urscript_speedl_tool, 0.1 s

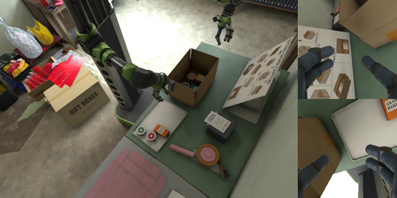R -41 813 540, 17 98 3, -84 17 -51, 58, tips 0 -38 145, 12 37 147, -12 37 146. L 316 801 875, -17 43 -89, -46 76 46, 44, tips 0 31 145, 12 -29 146, -12 -30 146. Base. Camera 1007, -14 84 53, 99 16 0

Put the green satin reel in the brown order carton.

speedl(in_tool([0.051, 0.234, 0.101, -0.06, 0.09, 0.52]), a=5) # right
rq_move(138) # right
set_thumb([0.000, 0.000, 0.000]) # right
set_index([0.000, 0.000, 0.000]) # right
set_middle([0.000, 0.000, 0.000]) # right
speedl(in_tool([0.000, 0.000, 0.000, 0.00, 0.00, 0.00]), a=5) # left
rq_move(166) # left
set_thumb([0.000, 0.000, 0.000]) # left
set_index([0.000, 0.000, 0.000]) # left
set_middle([0.000, 0.000, 0.000]) # left
set_base([0.000, 0.000, 0.00])
